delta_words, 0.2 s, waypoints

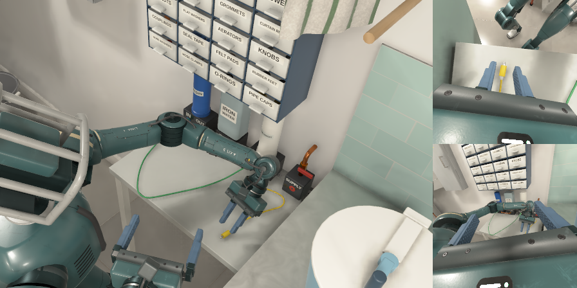R -42 695 445, 24 7 97, 97 -4 -24, 110. L 112 1093 727, -45 80 -40, -67 0 75, 34. Base. Camera 1149, 5 72 69, 100 -7 0

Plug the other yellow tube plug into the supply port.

R right 0 L right 1 down 9 away 1
